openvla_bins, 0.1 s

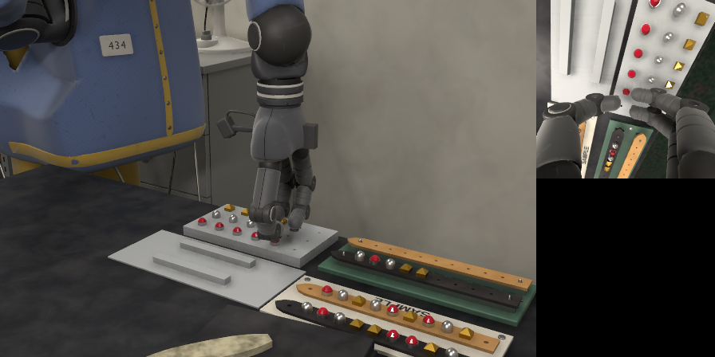R 15 72 903, 1 95 32, 36 -30 89, 13, tips 0 -19 159, 15 17 160, -15 17 160. Base. Camera 396, 0 -95 -32

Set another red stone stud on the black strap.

128 130 129 128 128 128 22 128 128 128 128 128 128 128 128 128 128 128 128
